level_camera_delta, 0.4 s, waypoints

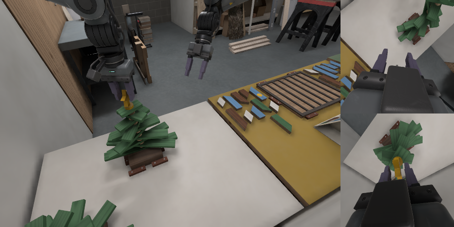R -178 325 427, 0 100 0, 99 0 -13, 40. L 80 352 584, -28 82 -49, -87 0 49, 52. Base. Camera 696, -4 70 71, 100 6 0

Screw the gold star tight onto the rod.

R472448488500494500500 L500500500 B500500500
